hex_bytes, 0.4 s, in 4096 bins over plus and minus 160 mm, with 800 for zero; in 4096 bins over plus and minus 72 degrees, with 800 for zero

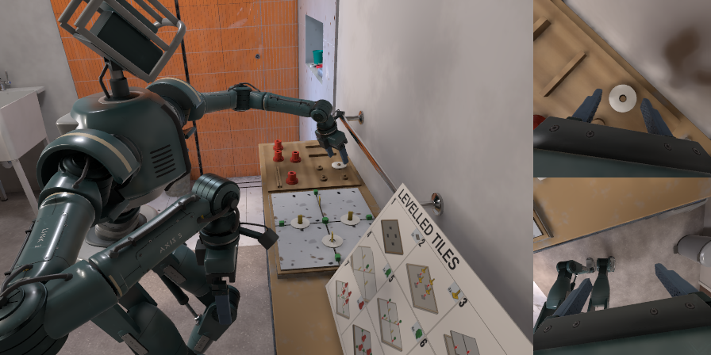R -98 507 520, -1 100 0, 1 0 -100, 110. L 232 582 1254, 33 92 22, 54 0 -84, 68. Base. Camera 635, -2 46 89, 100 5 0

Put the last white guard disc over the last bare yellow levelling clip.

8008008008008008000007FC81B89080080080061D800800800
